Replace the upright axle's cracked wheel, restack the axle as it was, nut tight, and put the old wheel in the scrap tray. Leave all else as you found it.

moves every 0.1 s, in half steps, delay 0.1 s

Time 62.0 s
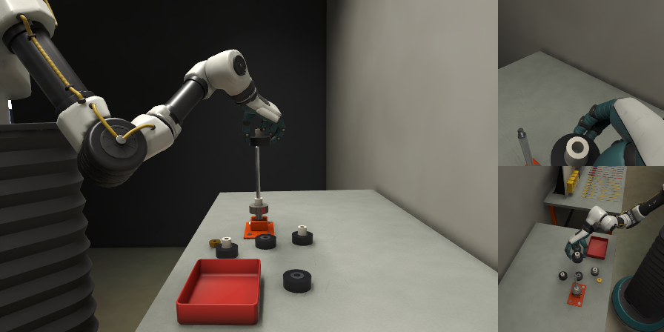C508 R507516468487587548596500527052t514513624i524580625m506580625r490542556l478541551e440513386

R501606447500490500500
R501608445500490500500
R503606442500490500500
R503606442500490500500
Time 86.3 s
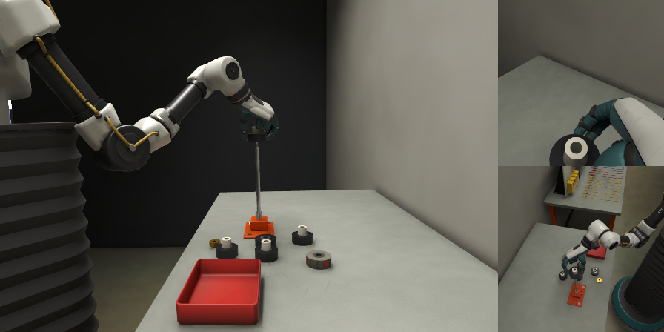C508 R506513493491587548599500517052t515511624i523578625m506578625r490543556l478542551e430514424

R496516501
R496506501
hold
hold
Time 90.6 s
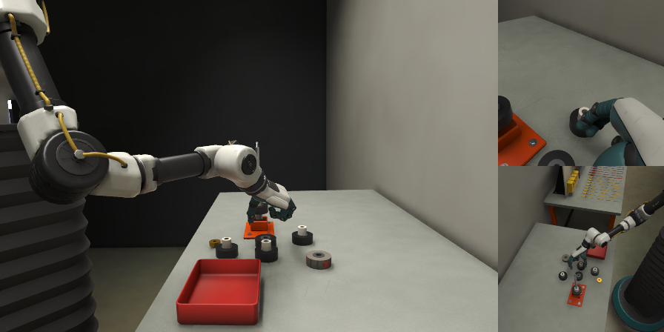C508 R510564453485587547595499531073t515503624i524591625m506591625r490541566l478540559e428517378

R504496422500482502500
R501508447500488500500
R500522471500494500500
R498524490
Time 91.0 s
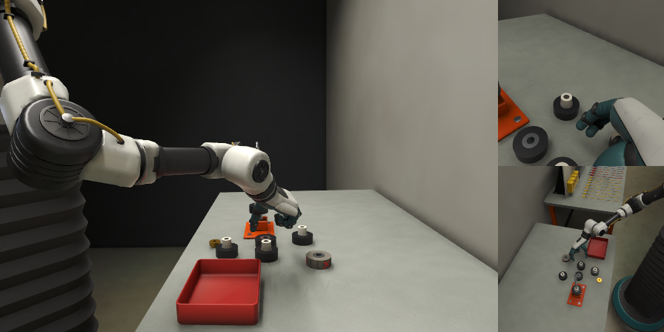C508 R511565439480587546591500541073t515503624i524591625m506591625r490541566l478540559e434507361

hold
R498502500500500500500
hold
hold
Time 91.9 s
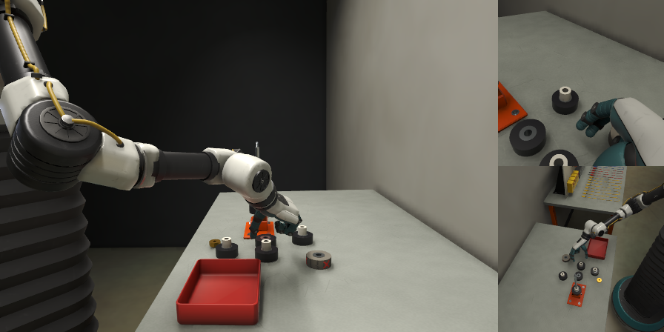C508 R511567438479587546591500542073t515503624i524591625m506591625r490541566l478540559e433508362

R488554523
R491554514
R497544507
R498524502
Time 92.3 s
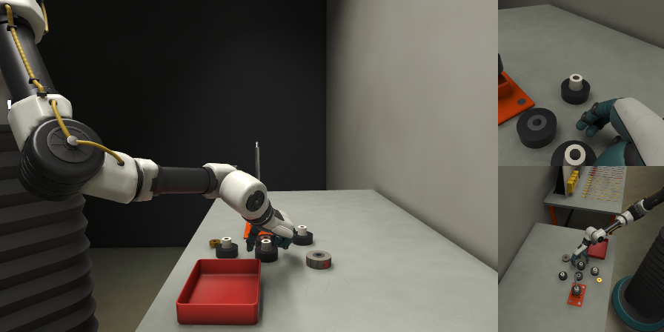C508 R508578443479586546591500542073t515503624i524591625m506591625r490541566l478540559e430514370

hold
hold
R498496500t500506500i500494500m500494500
Rt500512500i500488500m500488500
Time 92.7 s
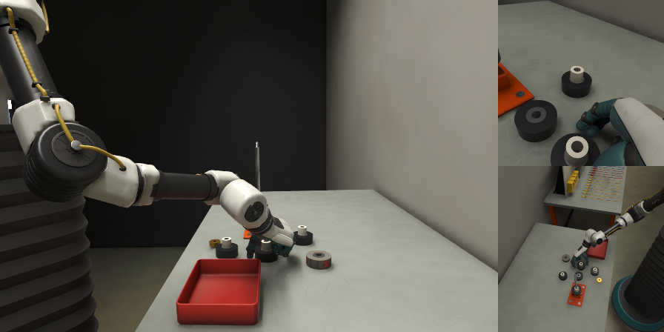C508 R508582443479586546591500542073t515503624i524591625m506591625r490541566l478540559e430515372

Ri500488500m500488500
Rt500501500i500499500m500499500
Rt500504500i500499500m500499499r500500498l501500499
Rt500511499i500497500m500497499r500500497l501500497
Rt500515498i499493499m500493498
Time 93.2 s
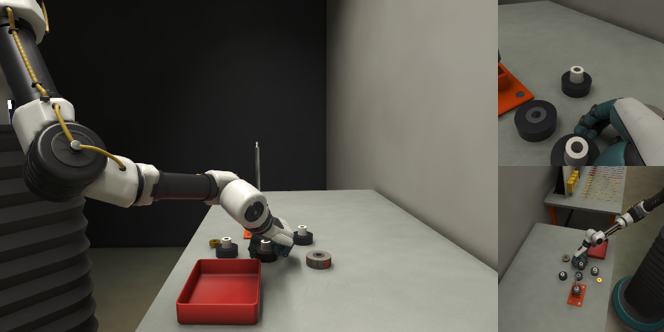C508 R508582443479586546591500542055t515512625i524581625m506582625r490541566l479540559e430515372

Rm500493499r500500497
Rt501514498i499491499m500491498r500500497l500500498
Rm500491499l500500498
Rr500500497l501501498
Rr500500497l501501498
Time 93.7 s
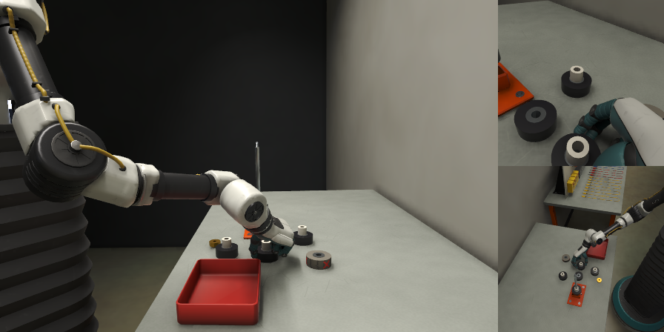C508 R508582443479587546591500542052t515513624i524580625m506580625r490540561l479540555e430515372

R498486502
R498470500r499501497l500500498
R498442502
R497414505
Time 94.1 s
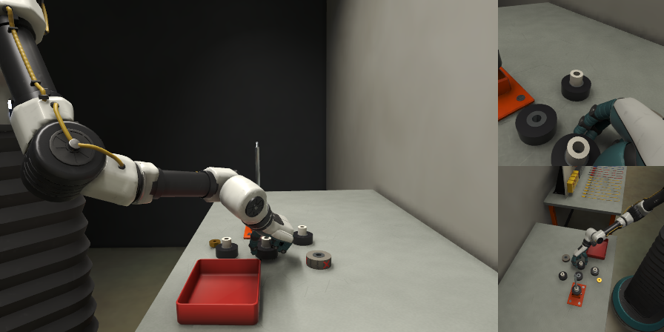C508 R508579443479587546591500542052t515513624i524580625m506580625r490541558l479541553e430514371

R497394513500502500500r500501499l500501499
R497386525500504500500
R496384540500506500500
R496386550500508500500r500501499
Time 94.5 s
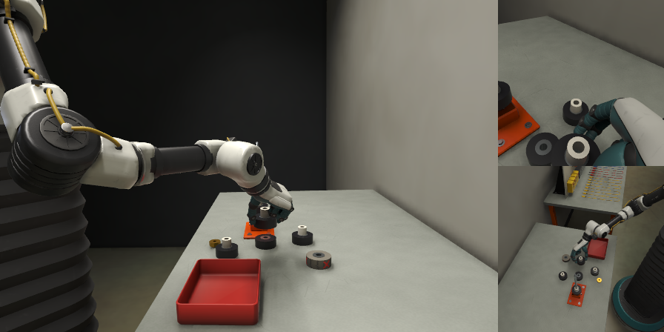C508 R508559446480587546592500540052t515513624i524580625m506580625r490542557l478541551e432509363

R495388556500508500500
R495390556500510500500
R495390556500510500500
R495390556500510502500
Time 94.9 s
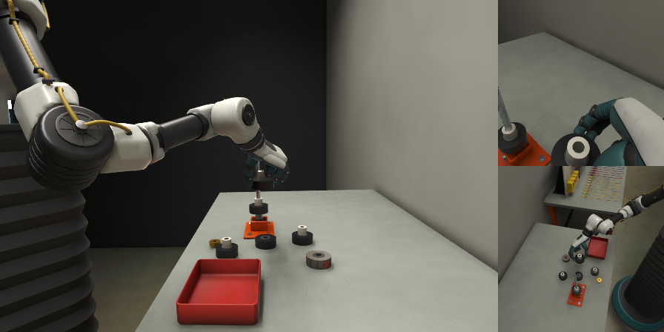C508 R507537456484587547594500534052t515513624i524580625m506580625r490542556l478542551e436509366

R496392558500508500500
R494392558500508500500
R495404566500510500500
R494424579500512500500
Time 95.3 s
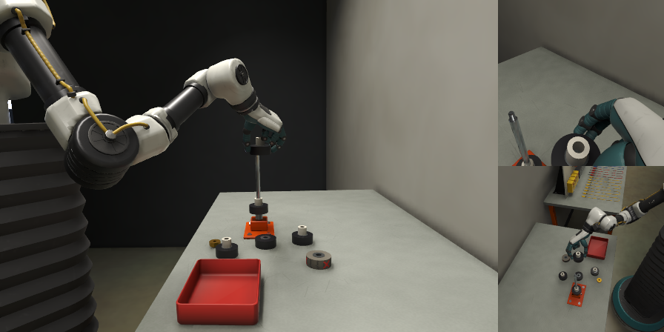C508 R507517467486587548596500527052t515513624i524580625m506580625r490542556l478542551e440512381

R492454591500512500500
R490480600500512500500
R490498592500510500500
R492504569
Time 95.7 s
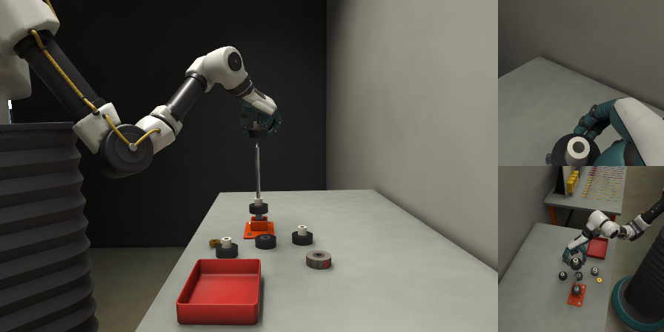C508 R506509485490586549598500520052t515513624i524580625m506580625r490542556l478542551e436515412

R494502540500504498500
R497498515
hold
hold
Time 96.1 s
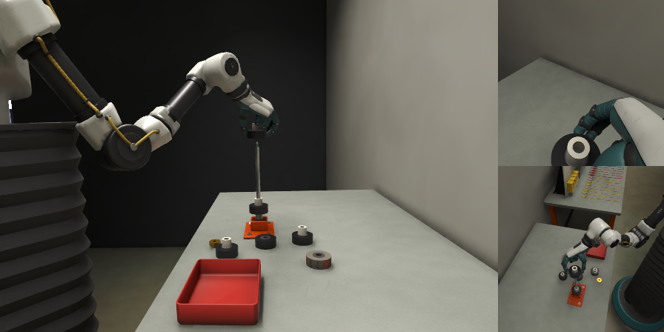C508 R505510492491587549599500517052t515513624i524580625m506580625r490542556l478542551e431514424

Rt502515498
R496498501
R496504503496500499500
R496512503492500500500
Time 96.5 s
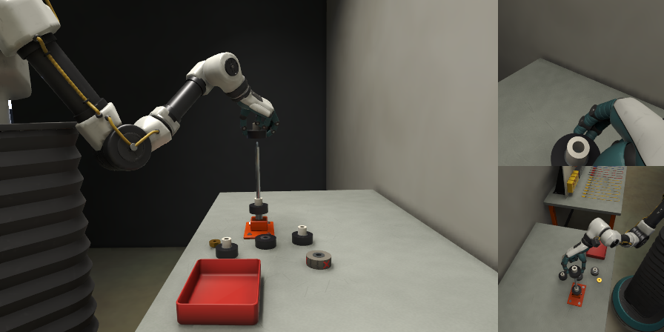C508 R505510492492587549599500517052t516513624i524580625m506580625r490542556l478542551e431514424

R496520503
R496526501496500499500
R496526499
R496518499
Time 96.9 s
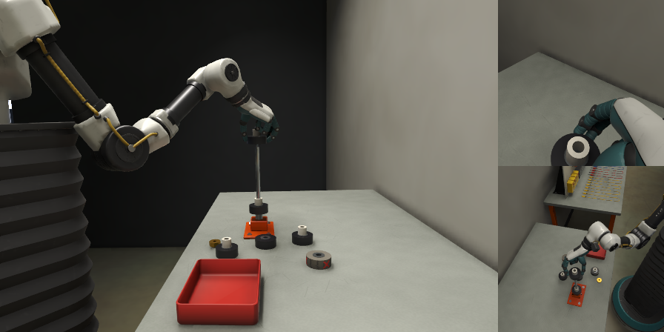C508 R505515493492589546599500517052t516513624i524580625m506580625r490542556l478542551e429514425

R498508498
hold
hold
R496496501
hold
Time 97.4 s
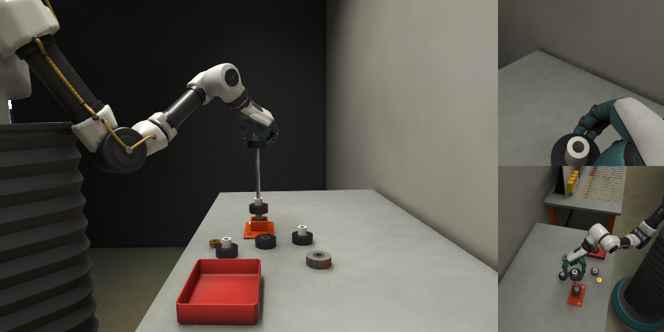C508 R505518493492589546599500517052t516513624i524580625m506580625r490542556l478542551e428515425

R496504501
R496516501
R496532501
R498540500
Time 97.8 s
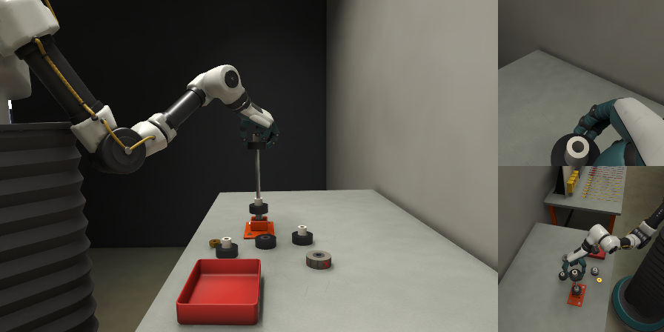C508 R505519493492589546599500517052t516513624i524580625m506580625r490542556l478542551e428515424

R498552500
R496564501
R496580501t500515498
R496592501
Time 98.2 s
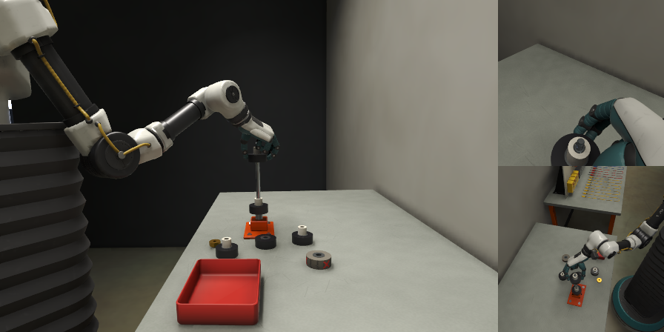C508 R505530493492589545598500517052t516513624i524580625m506580625r490542556l478542551e425518422

R498594500
R498588500
R498572500
R496552499
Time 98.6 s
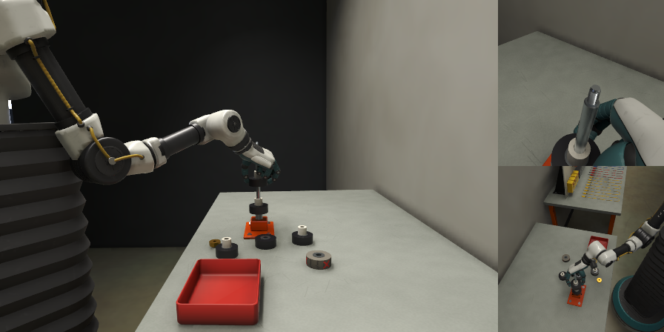C508 R505548493492589545598500517052t515513624i524579625m506580625r490542556l478542551e421520419

R496528501t500508500i500497500m500496499
R498510500t499500500i500499500m500499500
Rt500498500i500502500m500502500
Rt500496500i500504500m500504500
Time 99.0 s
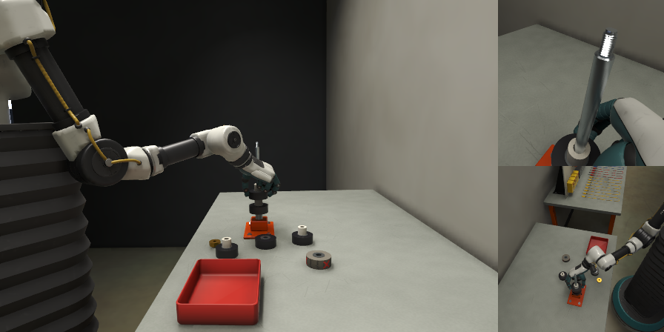C508 R505556493492589546598500517053t514512624i524580625m506580625r490542556l478542551e420520418

Rt501491500i500511500m500511500r500499502l500499501
Rt501491500r500497503l500499504
Rt500494500r500498506l500499503
Rm500502500r500499504l501499506
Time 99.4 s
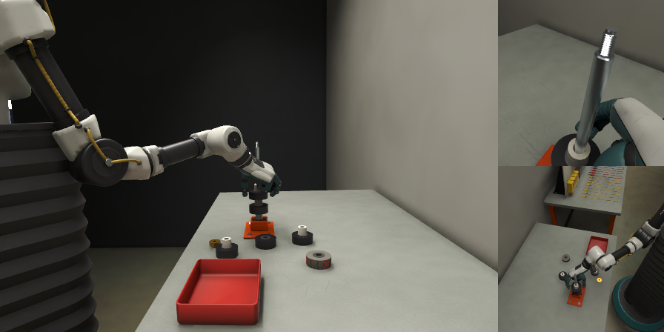C508 R505556493492589546599500517070t515504624i524589625m506589625r490541558l478541553e420520418

Rr500500503
Rt500501500r500500502
Rr500500502l500500502
Rr500500502
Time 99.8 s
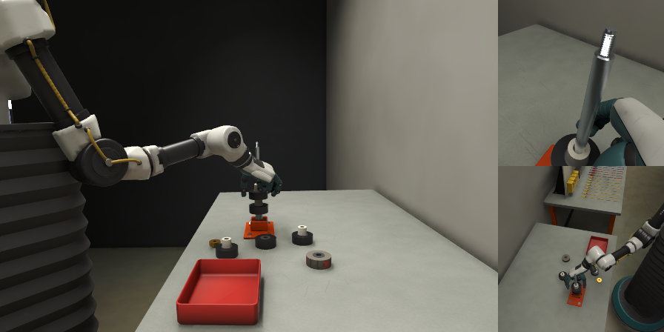C508 R505556493492589546599500517074t515503624i524591625m506591625r490540564l479540559e420520418

Rr500500502l500499501
R497496496r500500502
R500494482
R504494460
R513494432
R525494411
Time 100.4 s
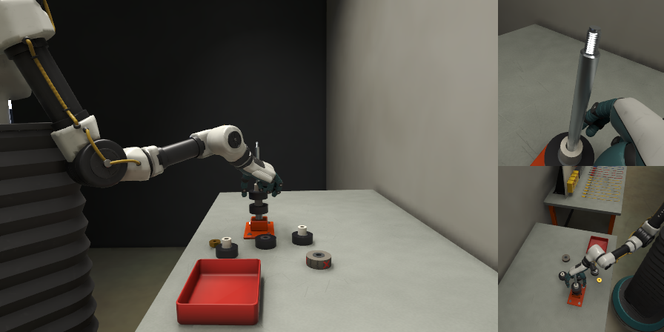C508 R506556489492589546599500517073t515503624i524591625m506591625r490540566l479539560e421521415

R548502406502500500500
R571512418504500501500
R590520433504500501500
R597524446504500501500
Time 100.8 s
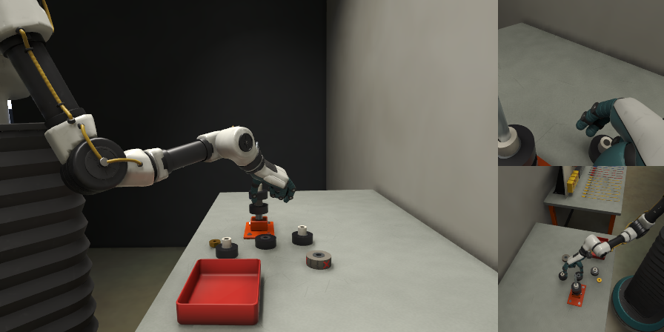C508 R515557473492588547599500517073t515503624i524591625m506591625r490540566l479539560e428520399

R587526456
R570528463502502500500
R542530477
R520530490
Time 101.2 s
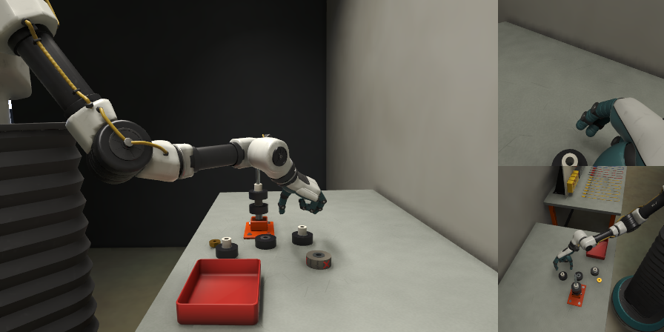C508 R532563463491587549598501517073t515503624i524591625m506591625r490540566l479539560e441513398

R504520497
hold
hold
hold
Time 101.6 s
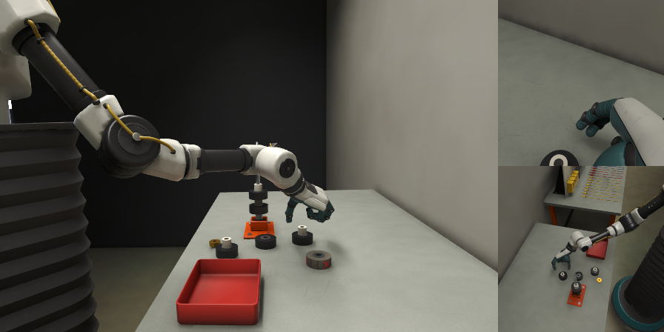C508 R535567462491587549599500517073t515503624i524591625m506591625r490540566l479539560e443512400

R496512511502500500500
R492528522
R491546528
R493554524
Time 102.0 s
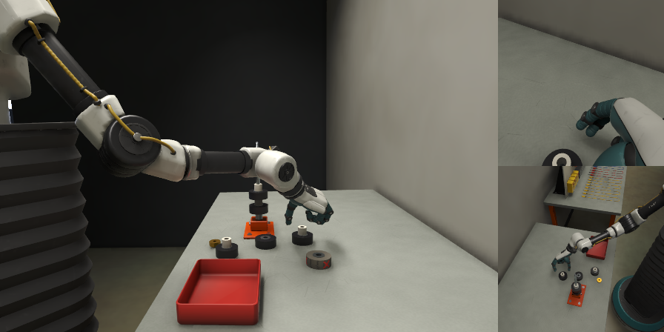C508 R535569463491586550599500517073t515503624i524591625m506591625r490540566l479539560e443512403

R495552515
R497542505
R496524501
hold
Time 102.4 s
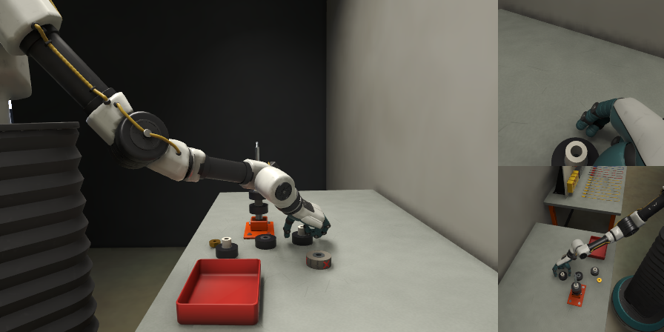C508 R534581467491586550599500517073t515503624i524591625m506591625r490540566l479539560e445509411

hold
Rt500506500i500494500m500494500
Rt500512500i500488500m500488500
Rt500512500i500488500m500488500
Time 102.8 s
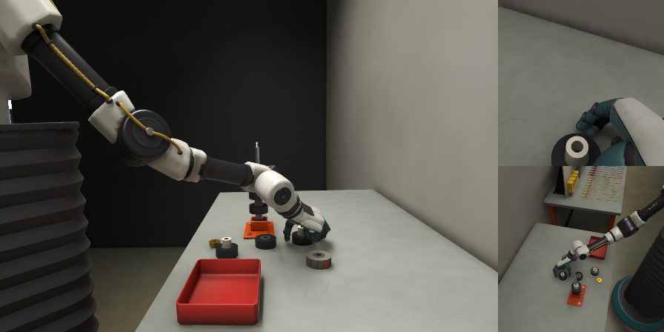C508 R534582467491586550599500517068t515505624i524588625m506588625r490540566l479539560e445509412

Rt500502500i500499500m500499500
Rt500506500i500498500m500498499r500500499l500501499
Rt501512499i499496500m500496499r500500497l501500497
Rt501515499i499493500m500493499
Rr500500497l501500497
